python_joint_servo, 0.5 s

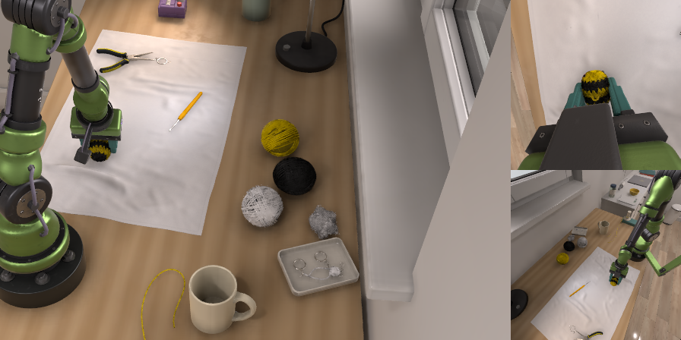R joints -5 16 23 145 61 8 -88, 253 180 26, 18 32 -93, 77 -63 -7, 44. Camera -251 -790 1061, 49 49 -72, 74 -67 5
arm.servo_j([-0.093, 0.275, 0.399, 2.524, 1.072, 0.133, -1.529])
arm.gripper.move(0.044)

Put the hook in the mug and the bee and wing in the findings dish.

arm.servo_j([-0.208, 0.209, 0.273, 2.527, 0.940, 0.209, -1.418])
arm.gripper.move(0.033)
